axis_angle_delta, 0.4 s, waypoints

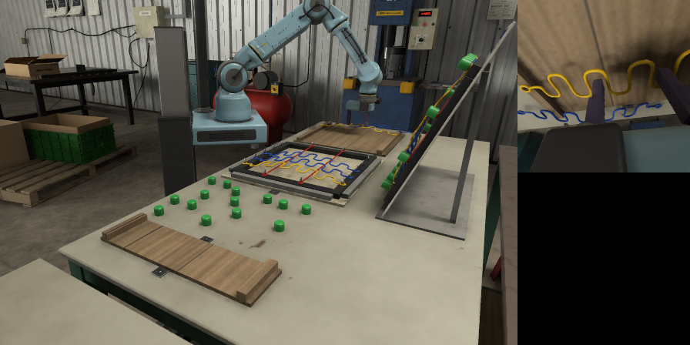R 583 -110 45, 0 0 -100, -76 65 0, 60. Base. Camera -49 -1451 375, 14 92 -36, 99 -15 0

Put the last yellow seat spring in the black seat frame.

position: -0.1 0.1 -0.5; rotation: 0.08 0.15 0.98 0.1; gripper: 2.0
base: 0.0 0.0 0.0
